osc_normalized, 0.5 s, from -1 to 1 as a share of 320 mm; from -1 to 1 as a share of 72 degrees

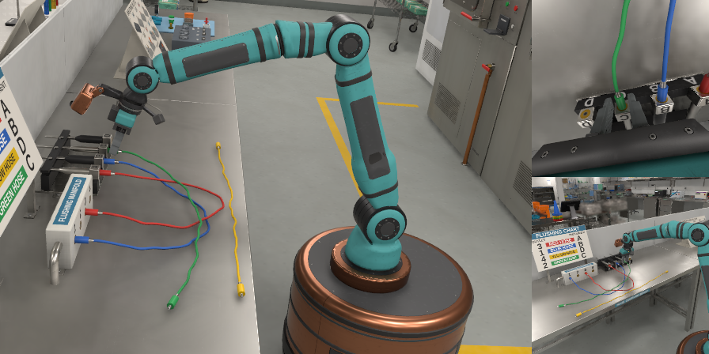R 857 -183 60, 30 -10 -95, 33 95 0, 26. Camera 1182 1434 785, -40 -81 -43, -91 39 10

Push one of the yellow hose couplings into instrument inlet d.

[-0.249, -0.008, 0.149, 0.055, -0.024, -0.254, 0.52]
